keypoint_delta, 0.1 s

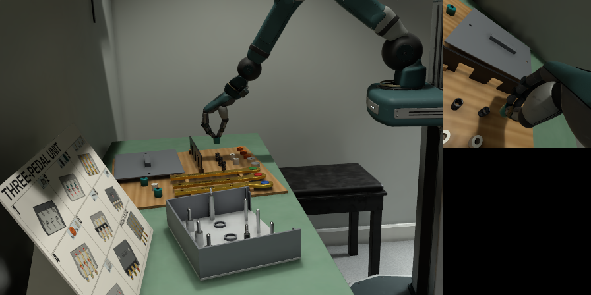R -35 385 1572, 0 100 0, -99 0 17, 5, tips 16 37 123, 23 55 124, 6 60 125. Base. Camera 1261, -1 27 96, 100 4 0

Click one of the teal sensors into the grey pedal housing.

R506487446495500504504500498t501512496i499497499m500493497 B500500500
